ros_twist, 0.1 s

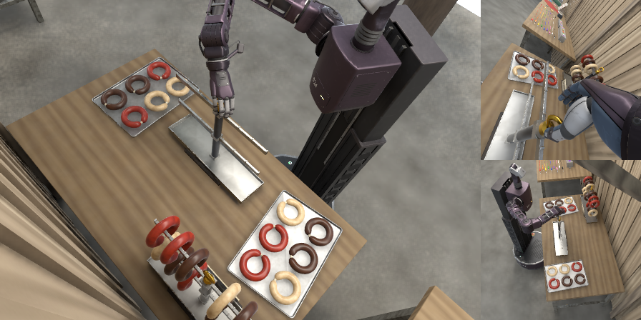R 425 -13 351, 0 0 -100, -5 100 0, 56, tips 12 5 104, 18 73 105, 3 74 105, -10 75 102, -23 72 92. Base. Camera 650 608 1158, -24 -45 -86, -96 27 12

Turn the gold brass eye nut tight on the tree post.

twist: {linear: {x: -0.034, y: 0.041, z: 0.001}, angular: {x: 0.00, y: 0.00, z: 0.00}}
gripper: {position: 0.056}
thumb: {thumb_x: 0.000, thumb_y: 0.000, thumb_z: 0.000}
index: {index_x: 0.000, index_y: 0.000, index_z: 0.000}
middle: {middle_x: 0.000, middle_y: 0.000, middle_z: 0.000}
ring: {ring_x: 0.000, ring_y: 0.000, ring_z: 0.000}
little: {little_x: 0.000, little_y: 0.000, little_z: 0.000}
cmd_vel: {linear: {x: 0.000, y: 0.000}, angular: {z: 0.00}}
